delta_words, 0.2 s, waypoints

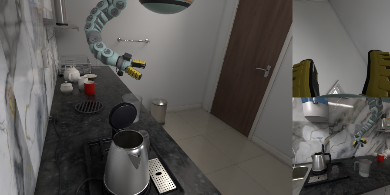R -7 205 820, 95 29 -6, 18 -39 90, 66. Camera 530, 3 39 92, 100 -8 0

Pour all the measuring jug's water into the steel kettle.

R left 3 down 12 away 6 tipnear 6 ccw 8 tipleft 3 close 1
